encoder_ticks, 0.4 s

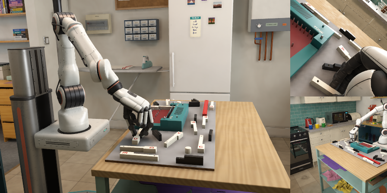R joints 41 -6 130 34 43 -89, 467 -210 37, 0 0 -100, 100 7 0, 8, tips 21 52 176, 34 81 178, 9 81 178, -14 57 89, -30 56 80. Torso joints 409. Base. Camera 766 -1240 434, -24 94 -22, 97 24 -3
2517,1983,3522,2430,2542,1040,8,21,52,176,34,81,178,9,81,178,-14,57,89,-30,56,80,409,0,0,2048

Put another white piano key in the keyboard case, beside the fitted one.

2444,1883,3525,2285,2524,1334,0,22,61,174,33,76,176,9,76,176,-14,58,84,-30,58,76,409,0,0,2048
